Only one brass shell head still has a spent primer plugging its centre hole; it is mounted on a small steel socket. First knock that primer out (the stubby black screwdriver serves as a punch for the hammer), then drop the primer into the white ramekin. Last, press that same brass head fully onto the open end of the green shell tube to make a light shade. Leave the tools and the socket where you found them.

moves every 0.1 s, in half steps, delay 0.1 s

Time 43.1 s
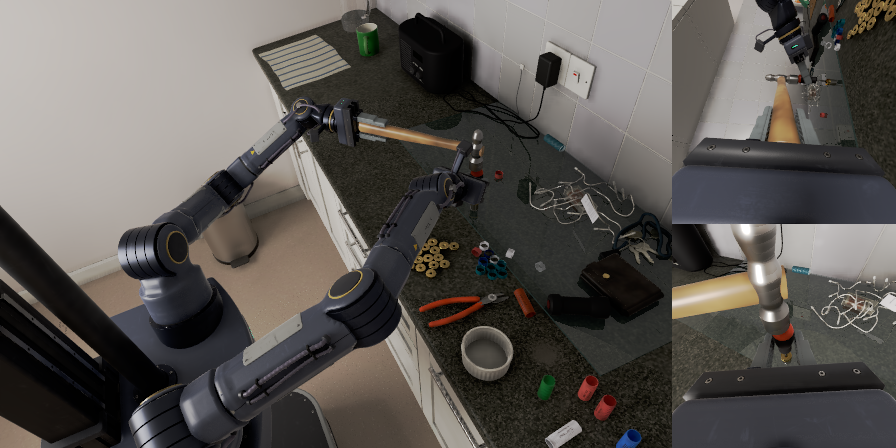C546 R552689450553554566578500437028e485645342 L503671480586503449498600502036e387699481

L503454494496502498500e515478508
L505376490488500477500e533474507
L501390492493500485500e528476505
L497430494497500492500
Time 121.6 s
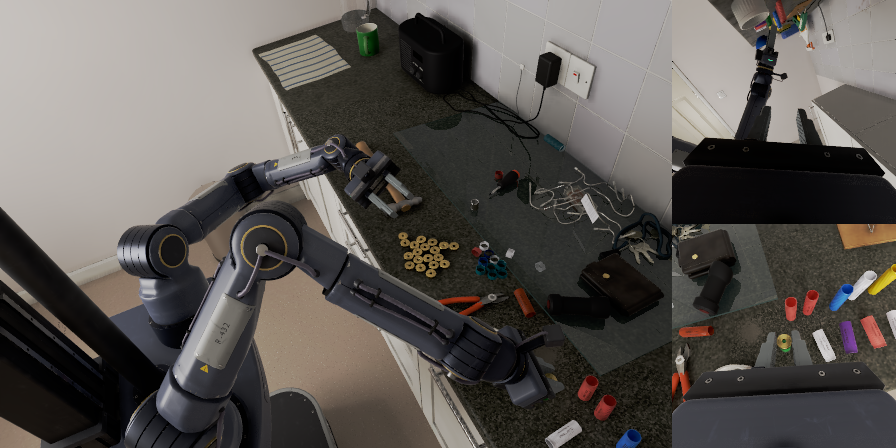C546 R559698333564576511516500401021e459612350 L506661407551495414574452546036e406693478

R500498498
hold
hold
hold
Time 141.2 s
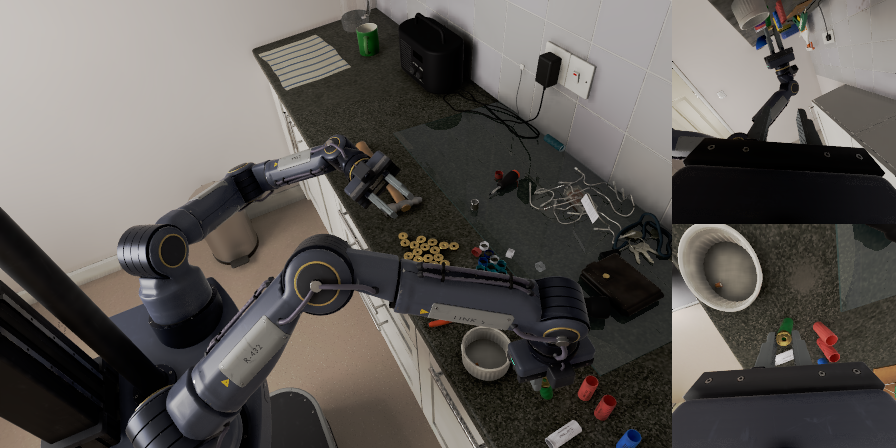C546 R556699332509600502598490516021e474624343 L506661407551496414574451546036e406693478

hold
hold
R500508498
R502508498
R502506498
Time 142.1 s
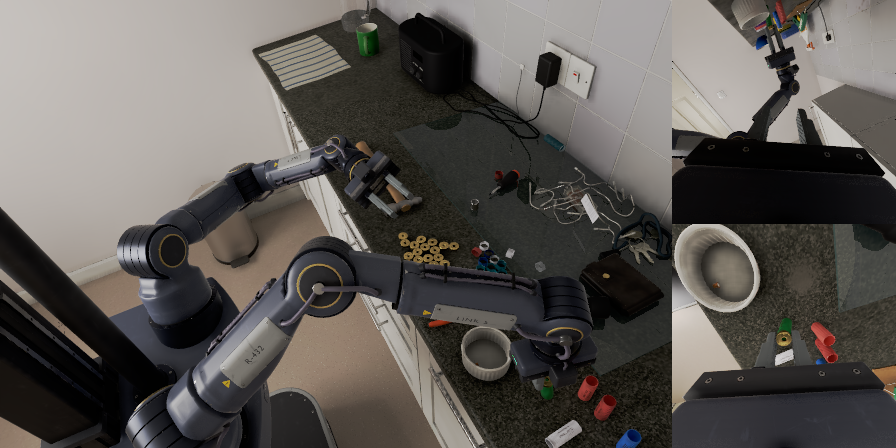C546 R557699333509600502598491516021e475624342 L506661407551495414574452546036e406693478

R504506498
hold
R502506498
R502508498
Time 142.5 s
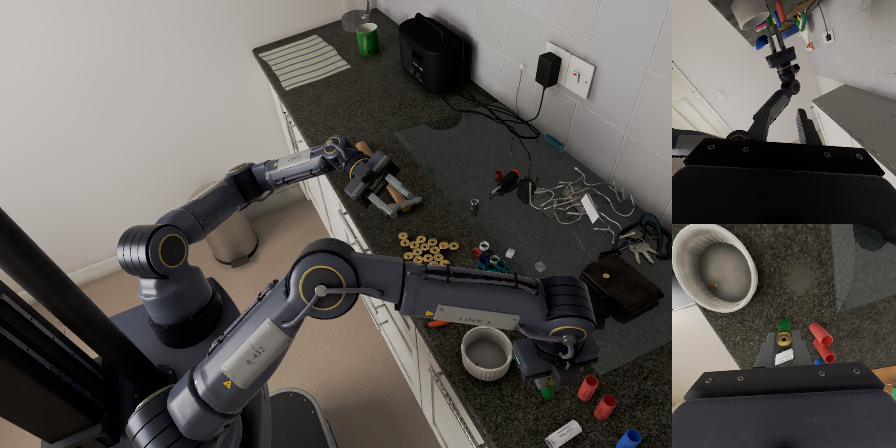C546 R557699333509600502598491516021e476625342 L506661407551495414574452546036e406693478

R502506498
R502506498
R502506498
R502508498
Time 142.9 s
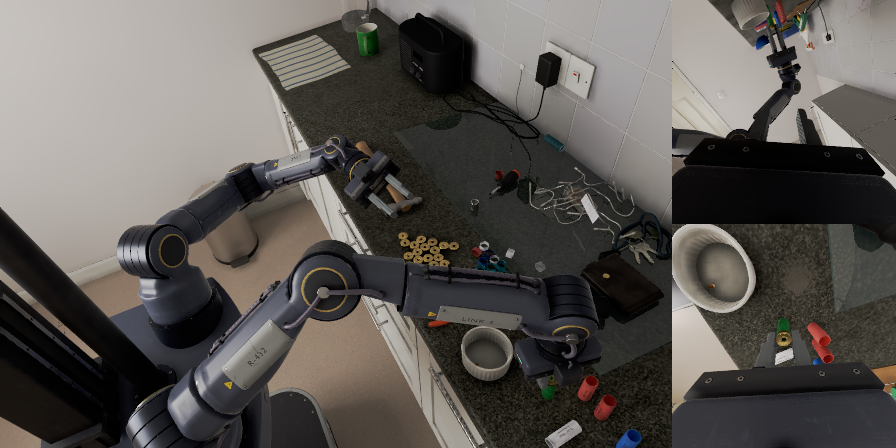C546 R558699333509600502598491516021e476626342 L506661407551495414574452546036e406693478

hold
R502506498
hold
R500508498
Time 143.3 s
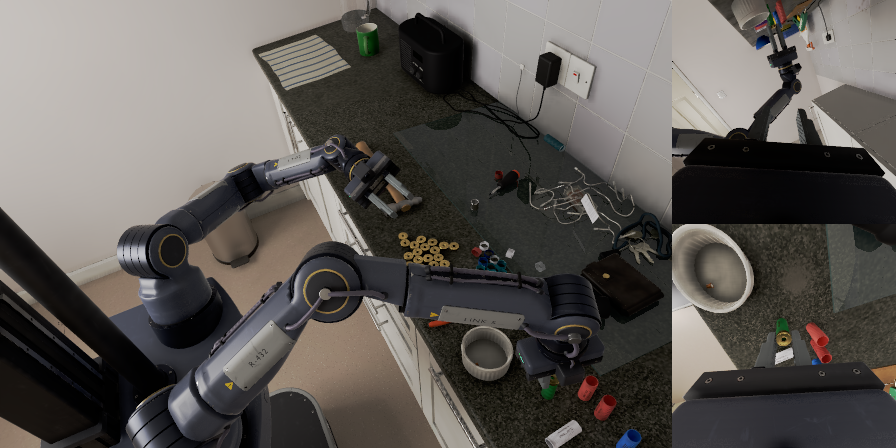C546 R559699333509600502598491516021e477626341 L506661407551496414574452546036e406693478

R500508498
hold
R498506498
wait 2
R496508498
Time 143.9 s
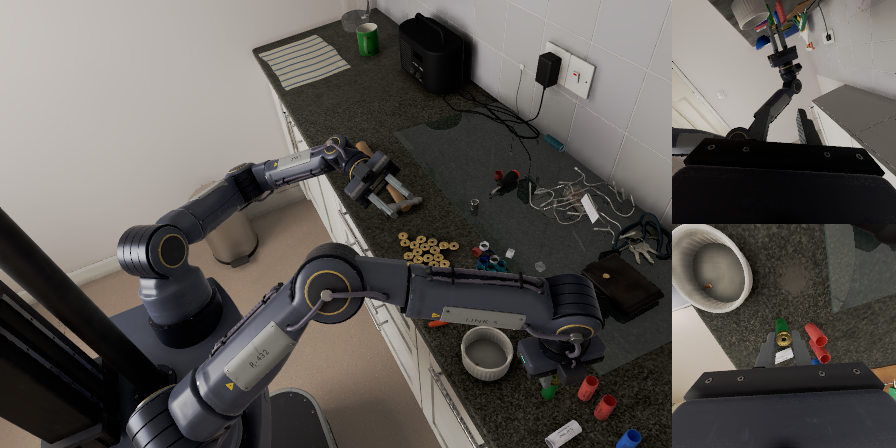C546 R559699333509600502598491516021e477627341 L506661407551496414574452546036e406693478

hold
hold
hold
R496506498
hold
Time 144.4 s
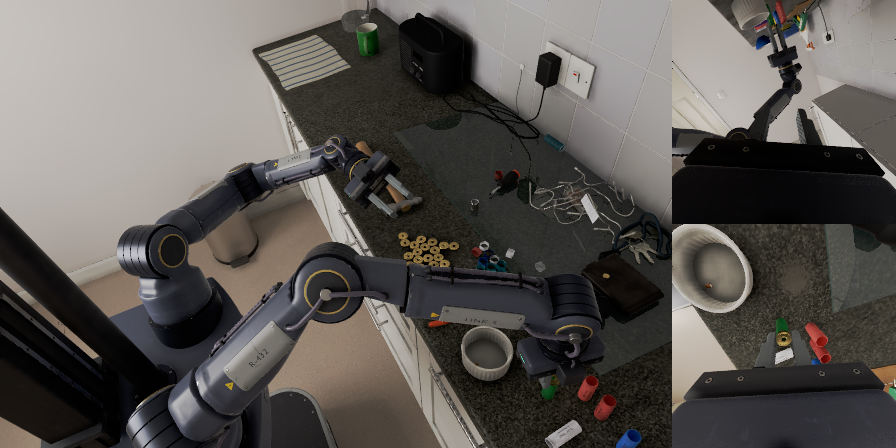C546 R559699333509600502598490516021e477627341 L506661407551495414574452546036e406693478

hold
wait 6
R498504498
R498502498500500502500
R498502498500500504500
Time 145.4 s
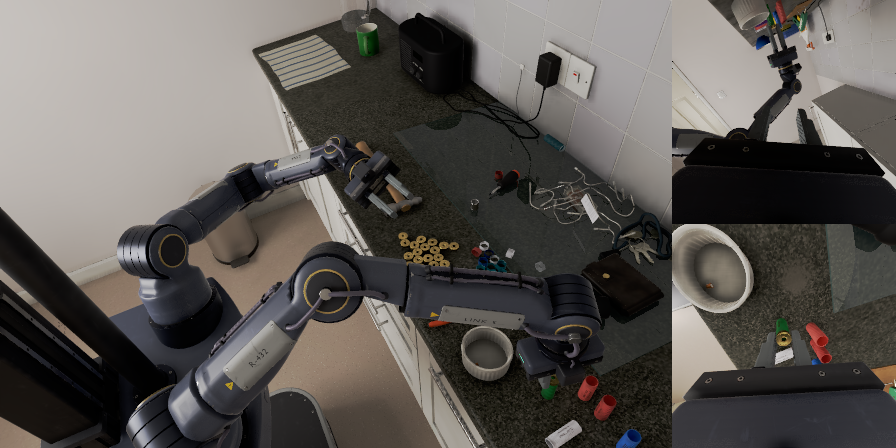C546 R559699333509600502598491516021e477626341 L506661407551496414574452546036e406693478

R496502498499500508500
R496502498499500510500
R498502498499500512500
R498502498499500510500
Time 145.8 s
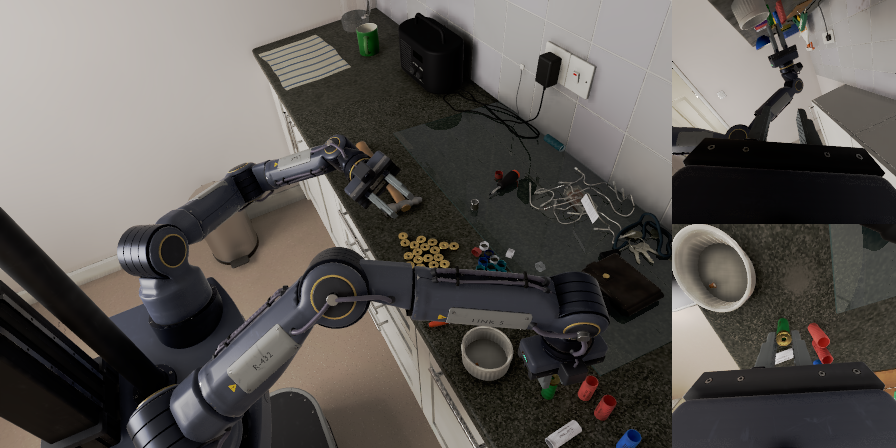C546 R559699333504600501599496516021e479629340 L506661407551496414574452546036e406693478

R496502498499500508500
hold
hold
hold
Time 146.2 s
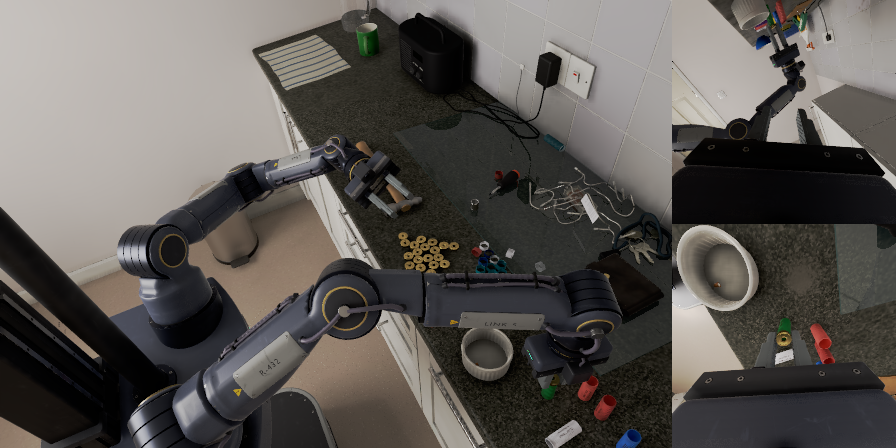C546 R559699333498600500599502516021e482632338 L506661407551496414574452546036e406693478

R498498498
hold
R498496498
hold
hold
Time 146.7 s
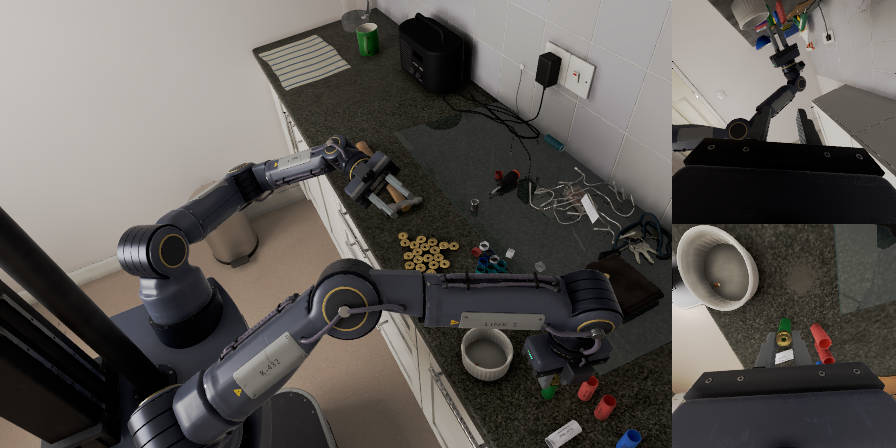C546 R559699333498600500599502516021e482632338 L506661407551496414574452546036e406693478

R496498500
hold
hold
hold
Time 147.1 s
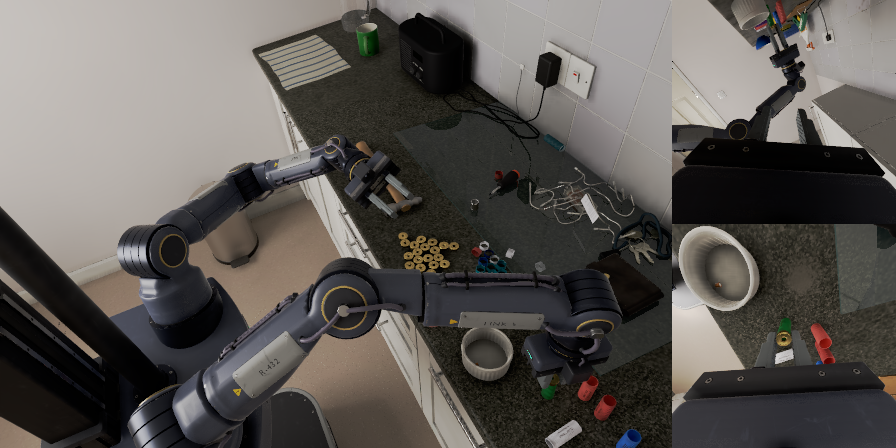C546 R558699333498600500599502516021e481632338 L506661407551496414574452546036e406693478

R498498498500500498500
R498500498500500496500
R498500500501500494500
R496500500501500492500
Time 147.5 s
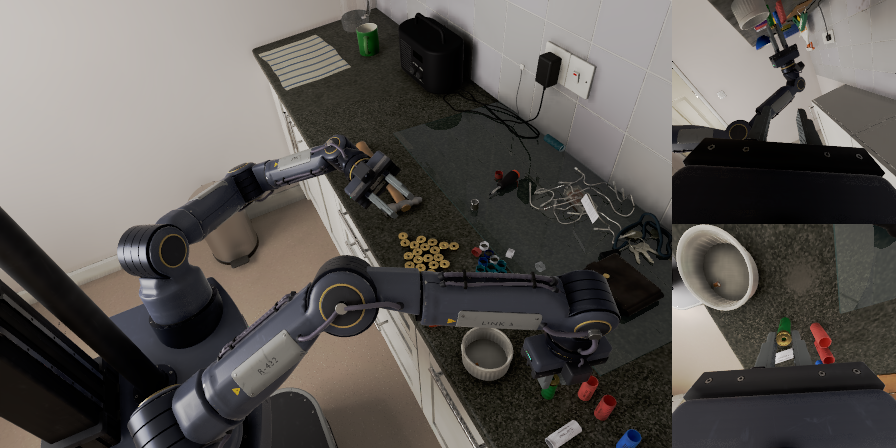C546 R559699333500600500599500516021e481631338 L506661407551496414574452546036e406693478

R498498500501500492500
R498498498503500492500
R498498498503500492500
R498500498501500494500
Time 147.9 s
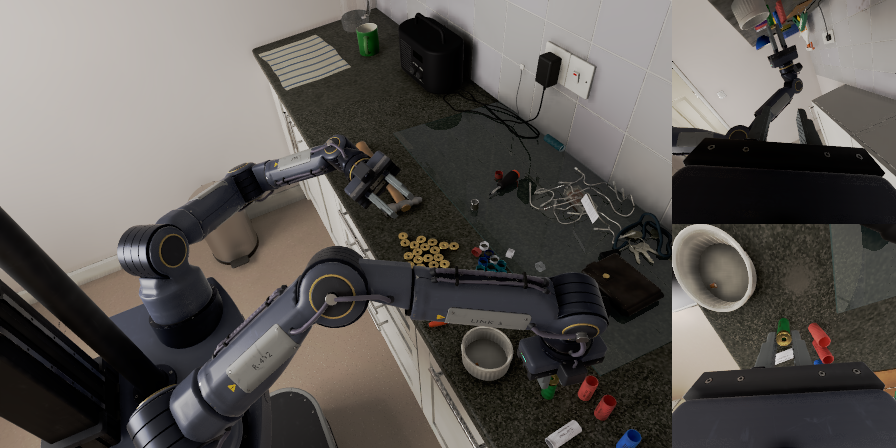C546 R559699333506600502599494516021e478628340 L506661407551496414574452546036e406693478

R498500500501500494500
R498500500501500494500
R498498498501500494500
R498498498500500496500
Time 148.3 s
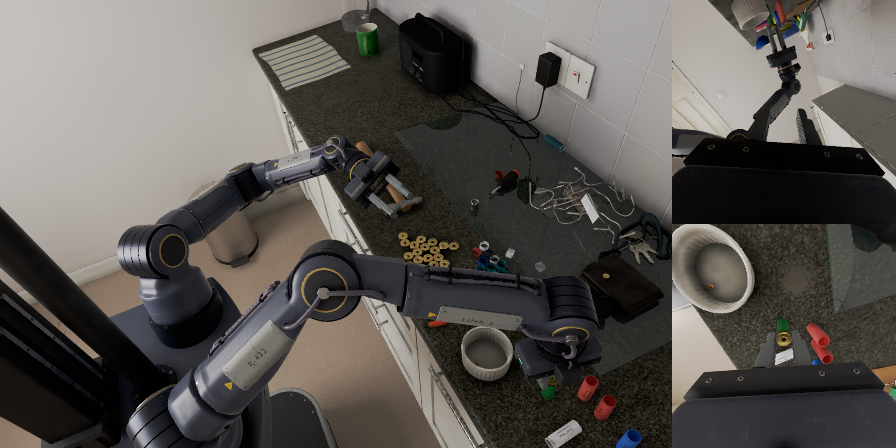C546 R559699333510599502598489516021e476625341 L506661407551496414574452546036e406693478

R500500500
R500502500500500498500
hold
R498500498500500500500
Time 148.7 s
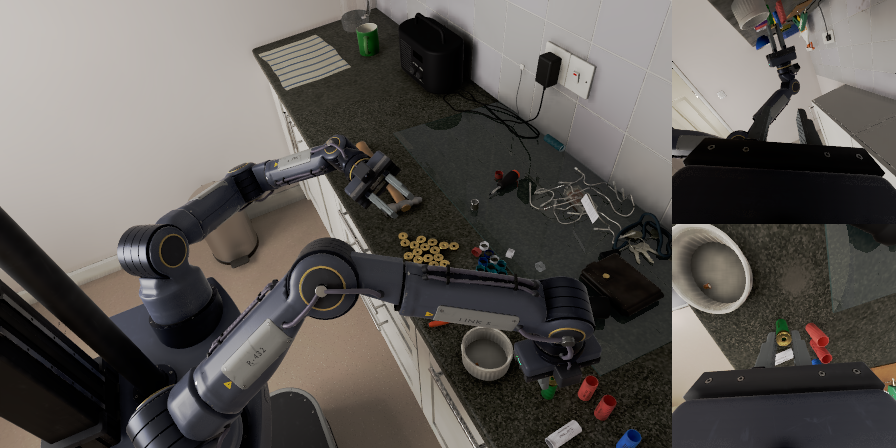C546 R559700333512599502598488516021e476625342 L506661407551496414574452546036e406693478

hold
R498502498500500502500
R498502500
R498504500
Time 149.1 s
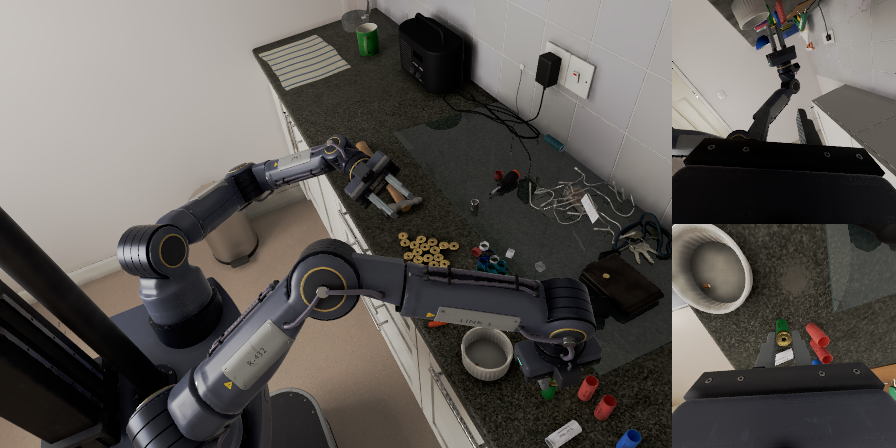C546 R559700333511599502598489516021e476625341 L506661407551496414574452546036e406693478

R498504500
R498506498
R498508498
R498498500
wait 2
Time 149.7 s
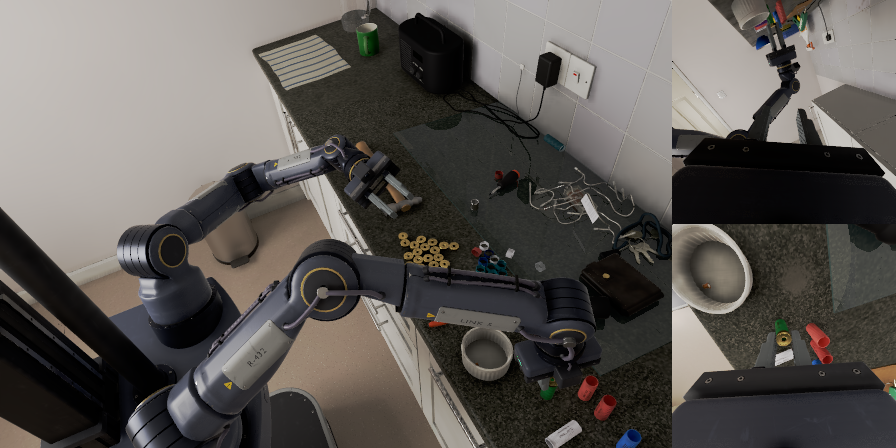C546 R559700333511599502598489516021e476625341 L506661407551496414574452546036e406693478

hold
hold
hold
R498500498500500500510
R498500498500500500508
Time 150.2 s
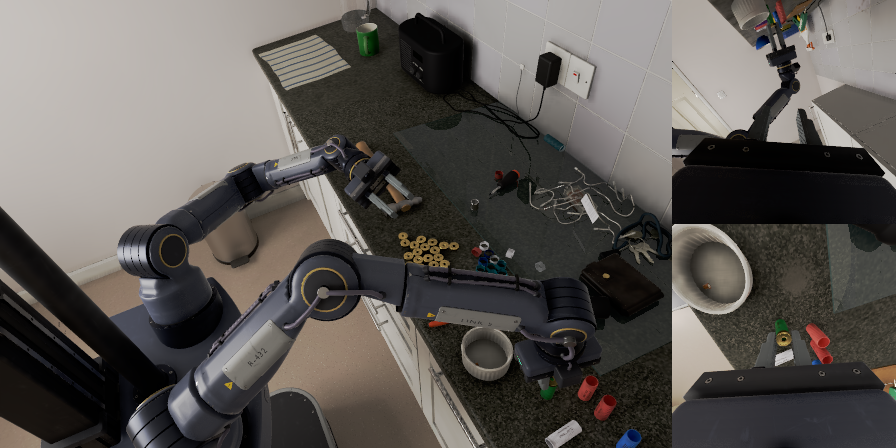C546 R559700333511599502598489516021e476625341 L506661407551496414574452546036e406693478

hold
hold
R498494500
R498488500
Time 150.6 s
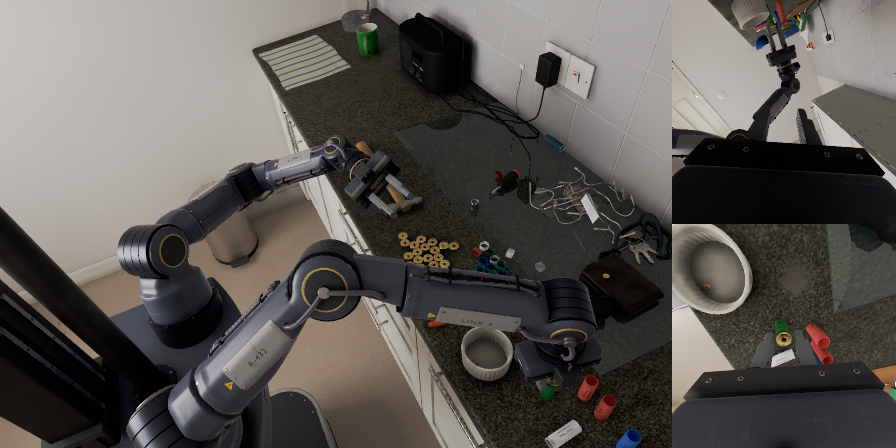C546 R559700333511599502598489516029e476625341 L506661407551496414574452546036e406693478

R498484498500500502500
R498486498499500508500
R498492498499500514500
R498494498496500516500
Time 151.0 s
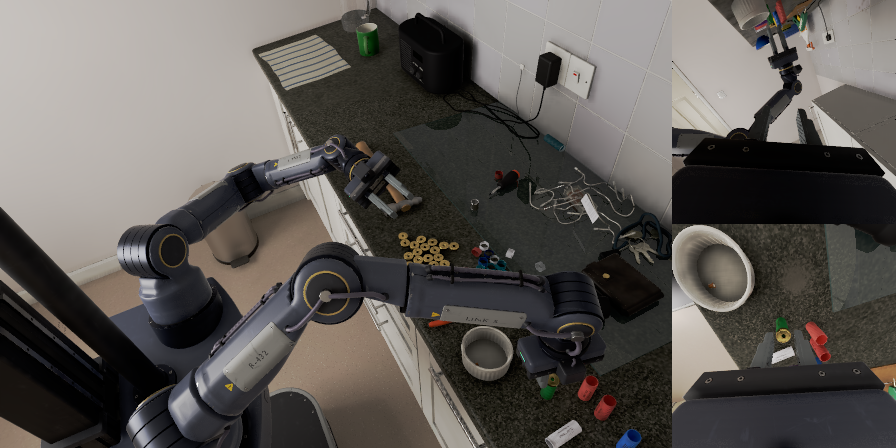C546 R559697333507600502598493516029e477626340 L506661407551496414574452546036e406693478

R496496498497500512500
hold
hold
R498498500500500500478
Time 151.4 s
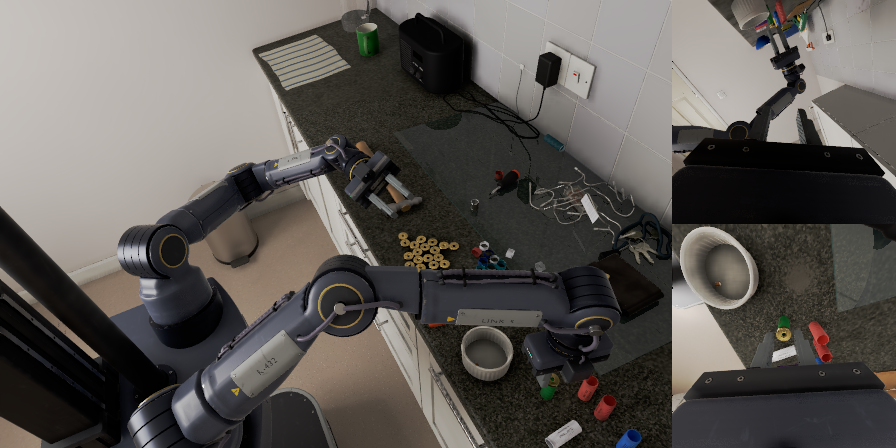C546 R559697333500600500599500516029e481630338 L506661407551496414574452546036e406693478

hold
hold
hold
hold
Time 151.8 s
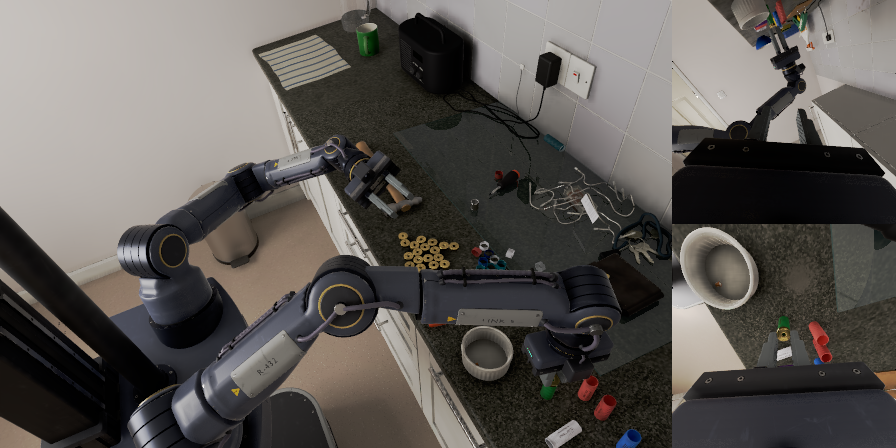C546 R559697333500600500599500516010e481631338 L506661407551496414574452546036e406693478

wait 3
R496500498
R496504498
R498506500
R498508500
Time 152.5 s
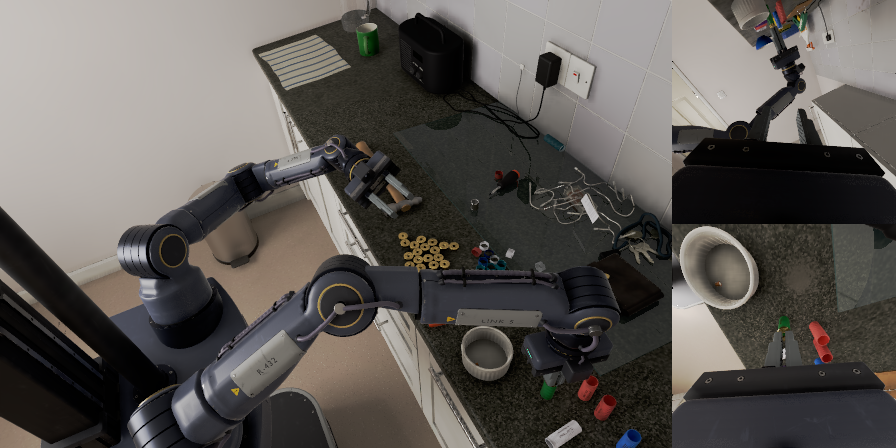C546 R559697333500600500599500516004e481630338 L506661407551496414574452546036e406693478

R498510498
R496512498
R498518498
R498522498
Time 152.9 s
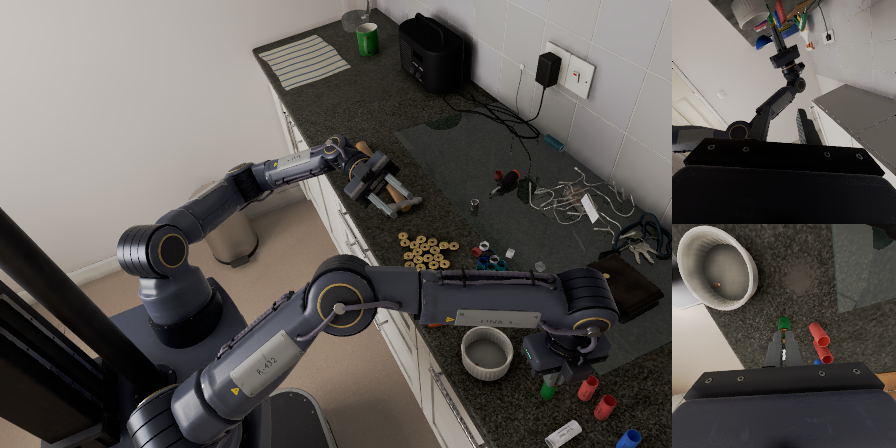C546 R559698333501600500599500516004e481631338 L506661407551495414574451546036e406693478

R496526498
R496530498
R498532498
R498536498
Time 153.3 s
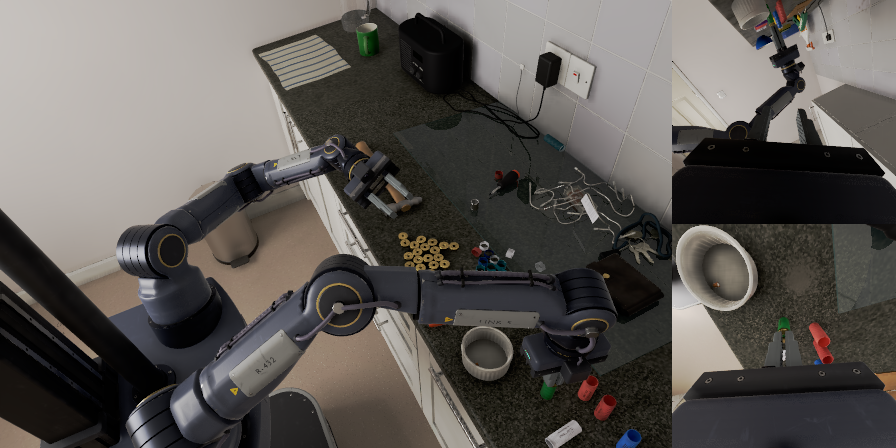C546 R559698333501600500599499516004e481631338 L506661407551495414574451546036e406693478

R496540498
R496546498
R500500498500500500500
R498500496502500502500
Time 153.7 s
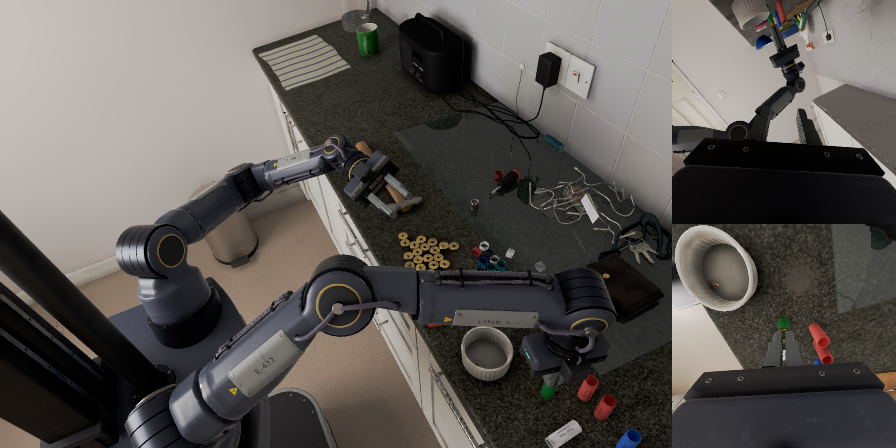C546 R559698333502600500599498516004e481631338 L506661407551495414574451546036e407693478

hold
R494502497
R496502498
hold
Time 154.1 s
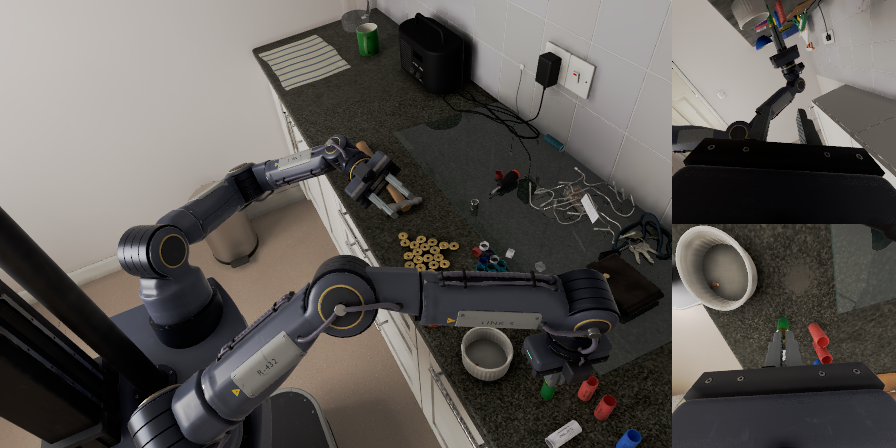C546 R559698333501600500599499516004e481630338 L506661407551496414574452546036e406693478

hold
R496488498
R496468498500500502504
R494452497500504500500
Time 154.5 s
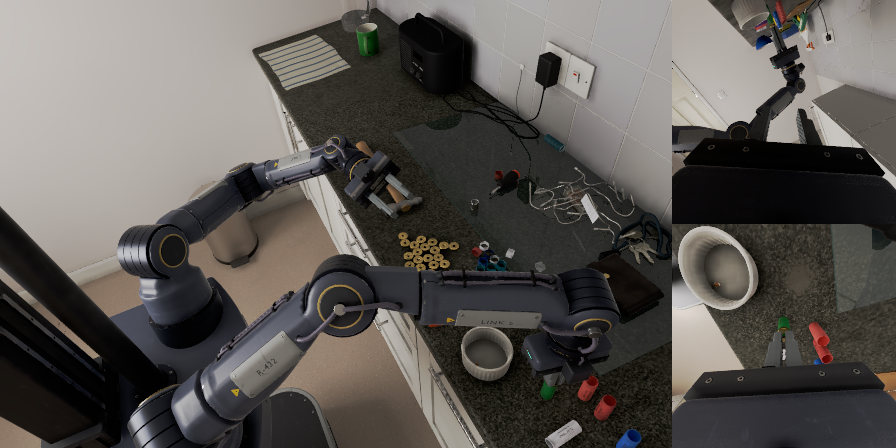C546 R559697333500600500599500516004e481630338 L506661407551496414574452546036e406693478

R492450497502508496508
R488460499507514491500
R484474498509522487506
R478484498512528485500
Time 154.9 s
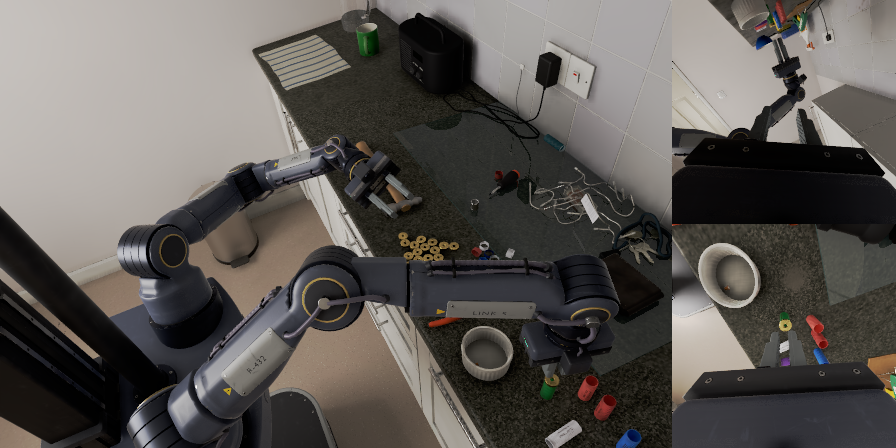C546 R557688333505600503600495508018e477624337 L506661407551496414574452546036e406693478

R478484498514532485506
R478484496514532483500
R478484498514530483506e454460514
R476484498514532483500
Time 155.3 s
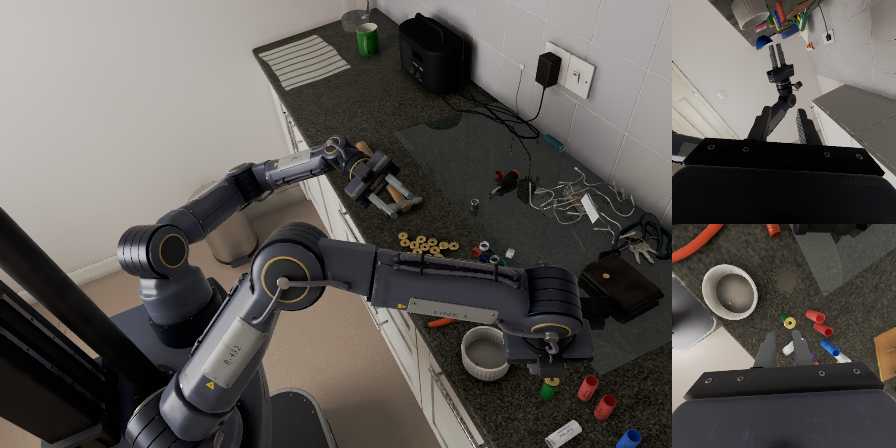C546 R553685332519598511597483484030e467613339 L506661407551495414574452546036e406693478

R478484496514532483506
R479482494514530483500
R478482496514530485506
R476482496512532485500
